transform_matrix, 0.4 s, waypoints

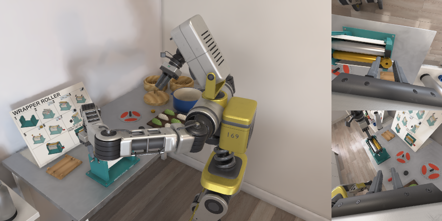R 360 -148 1179, 39 59 -71, 84 -55 -1, 24. L 481 246 1011, 0 0 -100, 29 96 0, 35. Base. Camera -200 998 1794, 36 -78 -51, -91 -41 -1
right matrix: 0.390 0.836 0.386 0.360 0.588 -0.548 0.595 -0.148 0.709 -0.005 -0.705 1.179; gripper: 0.024
left matrix: -0.957 0.290 -0.003 0.481 0.290 0.957 -0.004 0.246 0.002 -0.005 -1.000 1.011; gripper: 0.035
base: 0.000 0.000 0.000

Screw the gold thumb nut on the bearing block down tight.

left matrix: -0.841 -0.541 0.002 0.481 -0.541 0.841 -0.004 0.246 0.001 -0.005 -1.000 1.011
